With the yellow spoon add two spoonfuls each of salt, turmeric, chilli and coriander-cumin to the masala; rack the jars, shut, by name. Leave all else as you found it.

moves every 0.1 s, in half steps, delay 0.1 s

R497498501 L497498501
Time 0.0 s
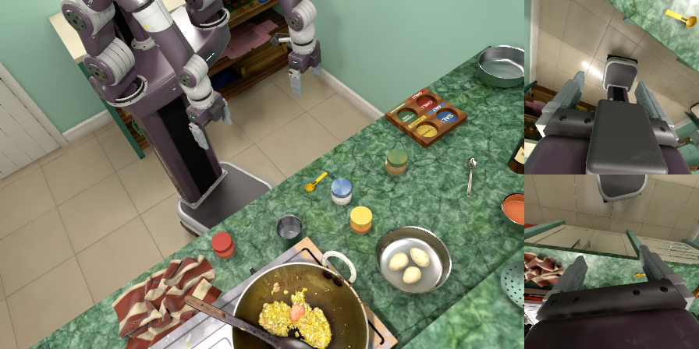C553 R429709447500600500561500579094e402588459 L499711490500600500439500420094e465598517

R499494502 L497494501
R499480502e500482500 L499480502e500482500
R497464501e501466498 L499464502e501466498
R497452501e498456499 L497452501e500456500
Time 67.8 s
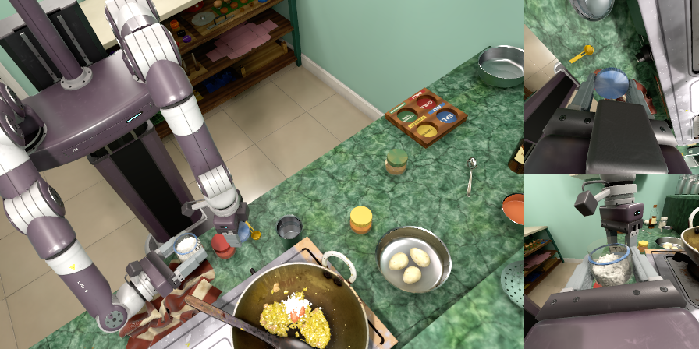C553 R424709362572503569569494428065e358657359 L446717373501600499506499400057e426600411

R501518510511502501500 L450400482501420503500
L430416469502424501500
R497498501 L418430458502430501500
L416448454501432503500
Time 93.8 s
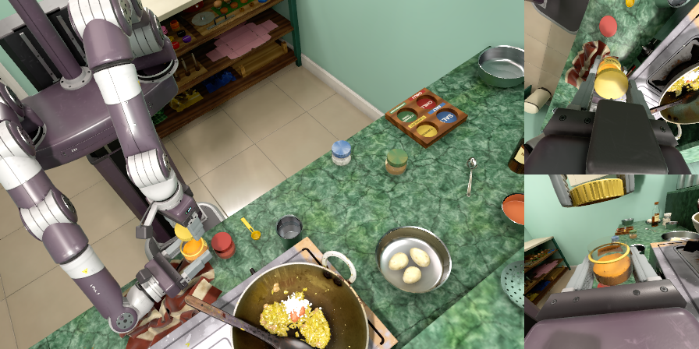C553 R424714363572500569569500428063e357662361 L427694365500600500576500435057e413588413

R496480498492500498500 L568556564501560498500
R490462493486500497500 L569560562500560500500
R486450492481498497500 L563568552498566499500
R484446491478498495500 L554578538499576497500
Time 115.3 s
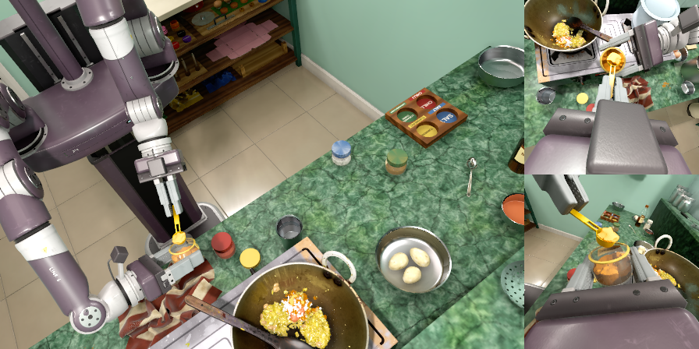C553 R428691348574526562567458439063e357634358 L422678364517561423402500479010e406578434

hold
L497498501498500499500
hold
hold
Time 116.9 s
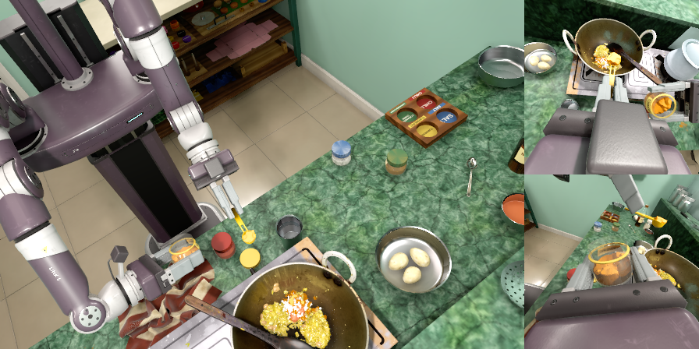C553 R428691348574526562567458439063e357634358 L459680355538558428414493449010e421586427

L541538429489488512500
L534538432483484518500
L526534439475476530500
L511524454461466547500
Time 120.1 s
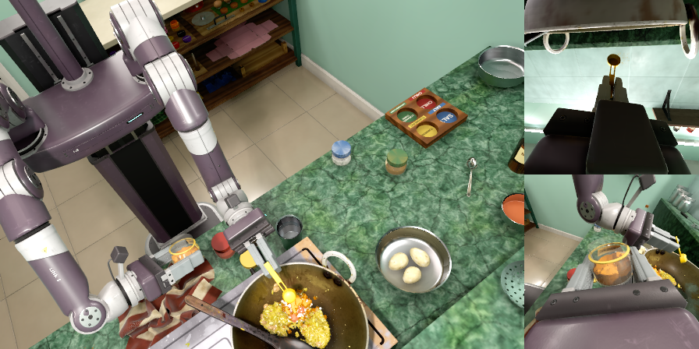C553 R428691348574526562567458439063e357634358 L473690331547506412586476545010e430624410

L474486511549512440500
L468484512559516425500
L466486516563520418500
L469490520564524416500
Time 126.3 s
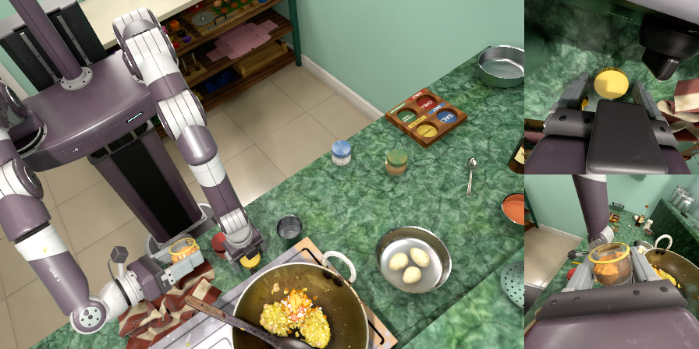C553 R428691348574526562567458439063e357633358 L447762373500600500420500441082e431643403

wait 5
L499498502500500500490
hold
hold
R489504517508500502500 L499472502
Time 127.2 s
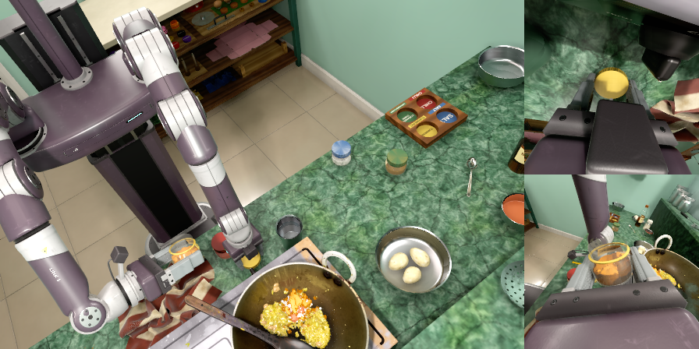C553 R428691348574526562567458439063e357633358 L447762373500600500420500441057e431643403

R477510531519500503500 L499442502498494499500
R471514537523500503500 L499412502500468500500
R472518539525500504500 L498392504502442501500
R477524538527500505500 L499384511502422501500
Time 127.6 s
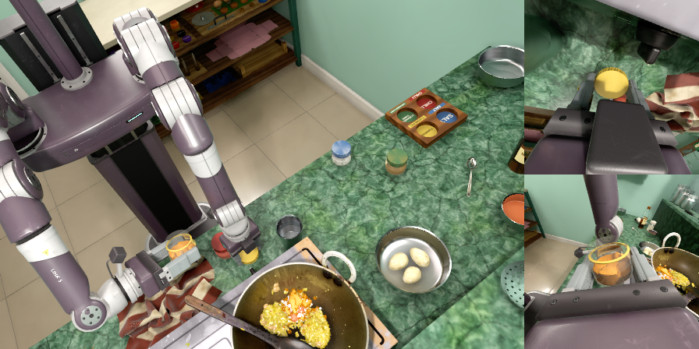C553 R424694354573519565568468434063e355635358 L447748373500600500430500428057e431626404

R485532533527500505500 L500384521502412501500
R497540526524500506500 L501384532502406501500
R506548522524500506500 L495386538500404500500
R510550519522500505500 L477392522499404502500
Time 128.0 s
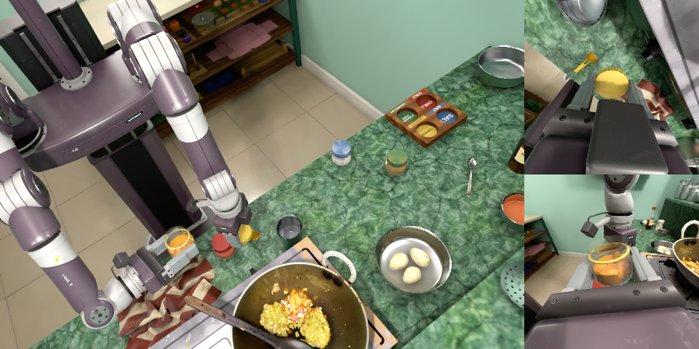C553 R422702360572509569569485429063e356647359 L447723378501600500490500400057e429602411

R512550516520502504500 L459398496501406503500
R509542512519502503500 L441412466504418502500
R507530508514502503500 L429426443502430501500
R504516505 L424432434499434502500
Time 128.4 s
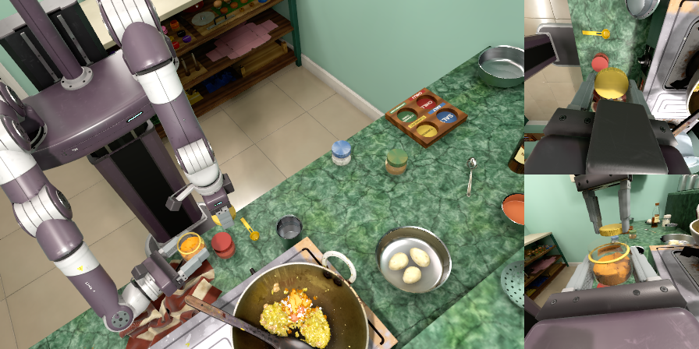C553 R424712363572501570570498428063e357661360 L437703374501600500553500415057e418589414

L428440436499434502500
L442480448499426502500
L460522465499422502500
L480546482499438502500
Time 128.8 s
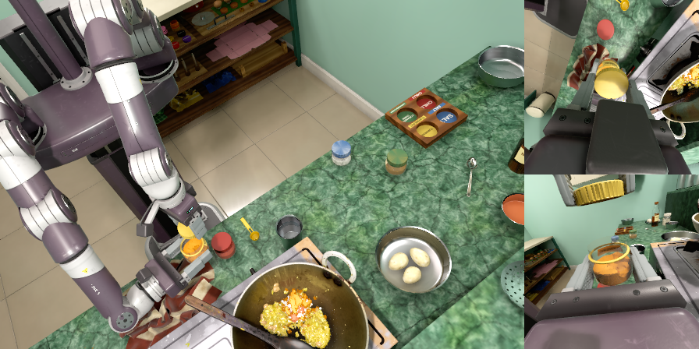C553 R424714363572500569569500428063e357662361 L423695362500600501589500454057e411591410

L493550496497462501500
L499532502498482499500
hold
hold
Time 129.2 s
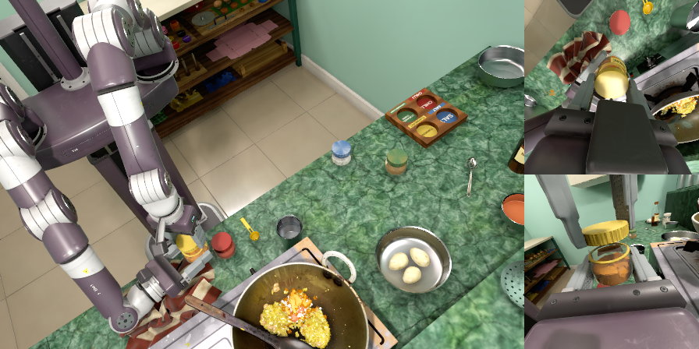C553 R425714363572500569569500428063e357662361 L422704360500600500598500478057e411595407

hold
hold
hold
L500506504
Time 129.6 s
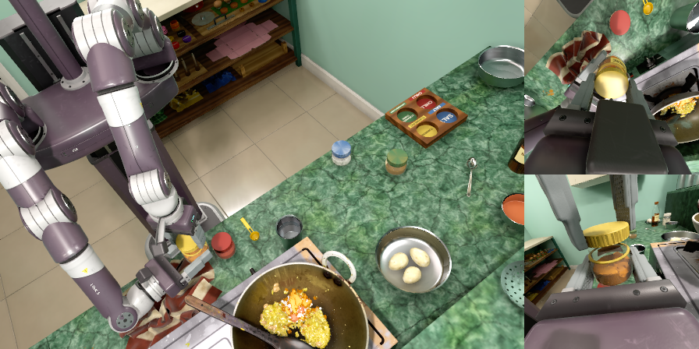C553 R425714363572500569569500428063e357662361 L422704360500600500598500478057e411595407

L500514504
L500514504
L498512504
L498508504
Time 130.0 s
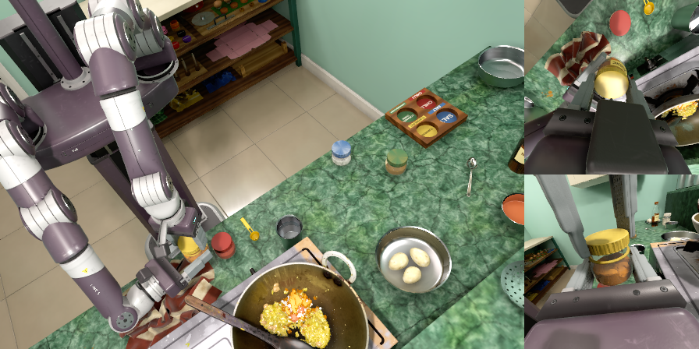C553 R425714363572500569569500428063e357662361 L422707360500600500598500478057e411597406

L499506502500502500500
L501504503500516500500
L501504503500534500500
R499494502500500500490 L500502504500558500500
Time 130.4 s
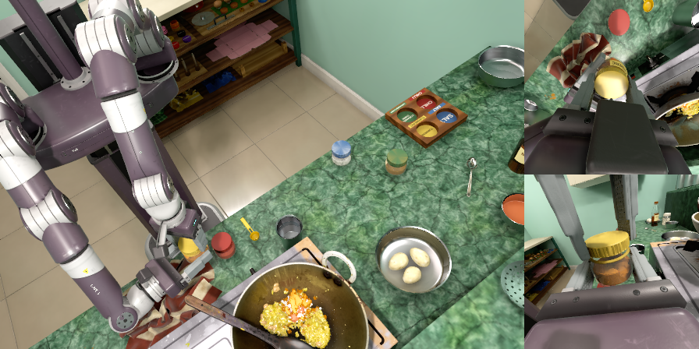C553 R425714363573500569569500427063e357662361 L422707360500600500595500470057e411598406

L498502504500582500500
L498504504500600500500
L500504504500608500500
L500504504500612500500
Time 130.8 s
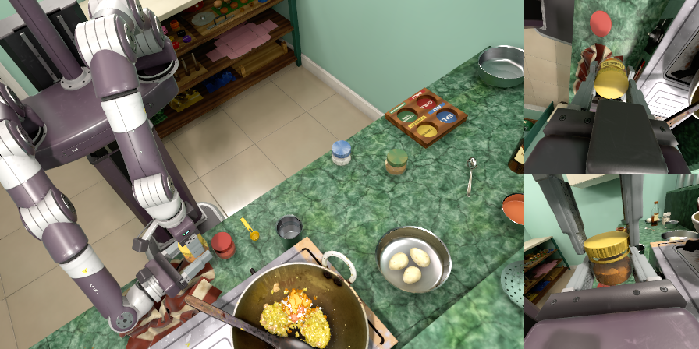C553 R425714363573501569569500427063e357662361 L422707360500600500550500413057e411598406

L500504504501614498500
L500504504501612498500
L501504503500612500500
L501504503500614500500
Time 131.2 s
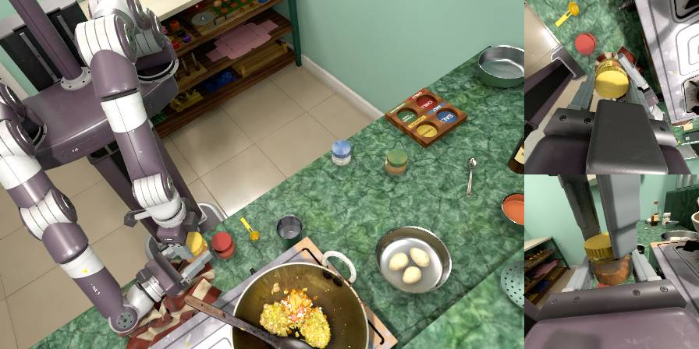C553 R425714363573500569569500427063e357662361 L422707360500600500478500402057e411598406

L500504504501614498500
L500502504501612498500
L499502502501612498500
L499504502501614498500
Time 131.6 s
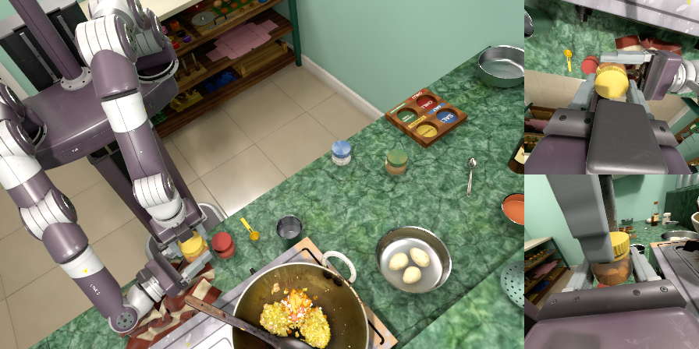C553 R425714363573500569569500427063e357662361 L422707360500600500408500462057e411598406

L501504503500614500500
L500504504500612500500
L500502504501612498500
L498502504499614497500
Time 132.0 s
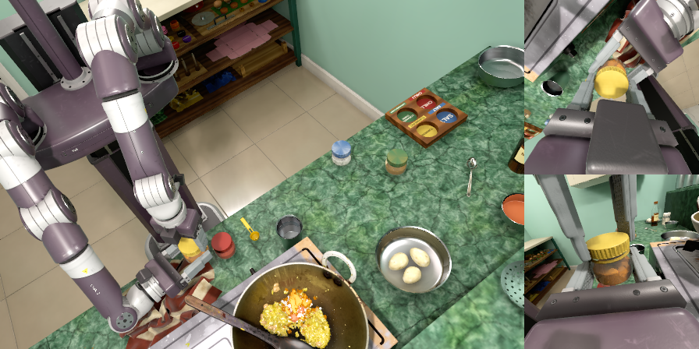C553 R425714363573500569569500427063e357662361 L422707360500600500410500544057e411598406

L499502502501614498500
L499502502501612498500
L500504504500610500500
L500502504500602500500
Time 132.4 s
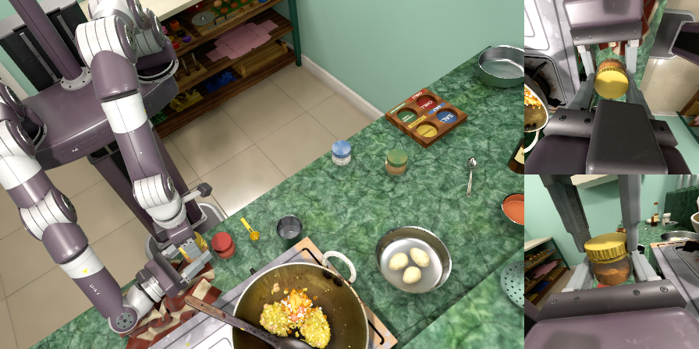C553 R425714363573500569569500427063e357662361 L422708360500600500473500596057e411598406

L500502504500588500500
L498502504500568500500
L497502505501554498500
L497500505501544498500
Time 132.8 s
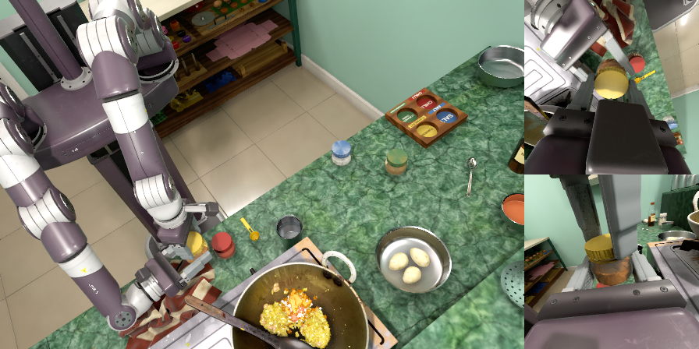C553 R425714363575500566566500425063e357661361 L422708360500600500518500598057e411598406

R497496505500490500500 L497500505500534500500
L499500506500524500500
R499496506
L497500505
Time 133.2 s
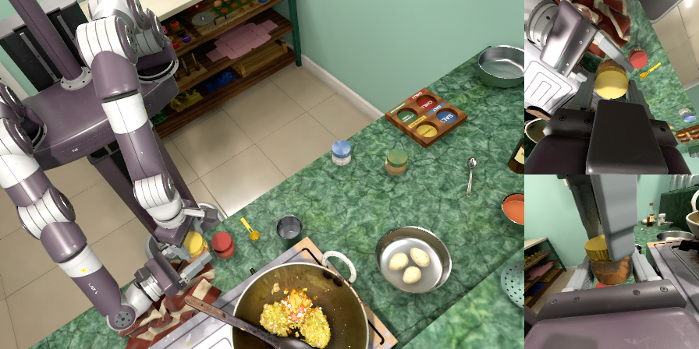C553 R425714363575500566566499425063e357661361 L422708360500600499532500595057e411598406

hold
R496496507502490501523
hold
R499496506
hold
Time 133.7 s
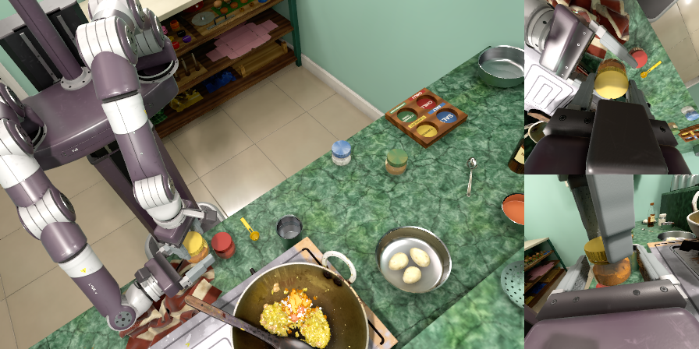C553 R425714363574500567567500426085e357662361 L422708360500600500537500593057e411598406

R495498502 L502498505
R478498486 L516504520500494500500
R457496465 L533510540500488500500
R434494453 L550516559500482500500
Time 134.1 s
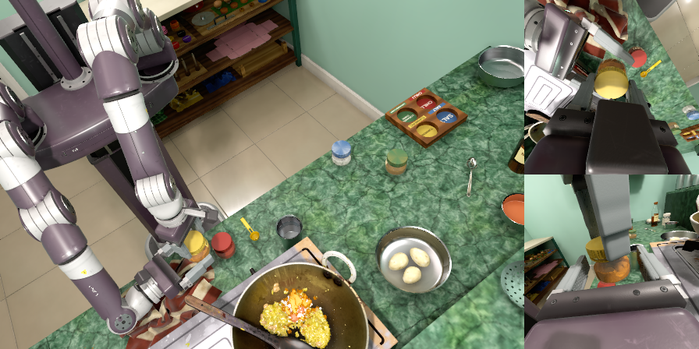C553 R422714360573500569569500427085e354663359 L424709363500600500534500594057e414598407

R416492450500504500500 L564522575500476500500
R405482465498508499500 L571524584500472500500
R398474486498512499500 L571526586501470498500
R396470498500514500500 L571526586501468498500
